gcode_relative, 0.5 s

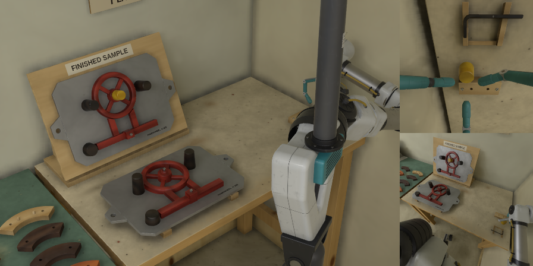R 250 -716 40, 28 -11 -95, 75 65 14, 46, tips 0 -29 167, 26 15 168, -25 15 167. Base. Camera -320 1039 1141, 44 -71 -55, -86 -51 -2

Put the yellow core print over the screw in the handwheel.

G91 G1 X-2.0 Y1.1 Z-29.1 A0.0 B0.0 C-0.5 S46.1
